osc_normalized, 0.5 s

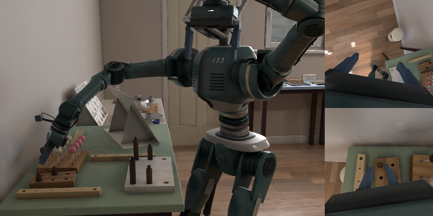R 696 -278 107, 49 -18 -85, -35 -94 0, 33. L 451 352 508, 20 8 -98, 42 -91 1, 110. Base. Camera 1102 1010 567, -59 -78 -21, -80 60 -2

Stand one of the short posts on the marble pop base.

[0.085, -0.037, -0.062, -0.012, -0.007, 0.106, 0.39, 0.000, 0.000, 0.000, 0.000, 0.000, 0.000, -1.00, 0.000, 0.000, 0.000]
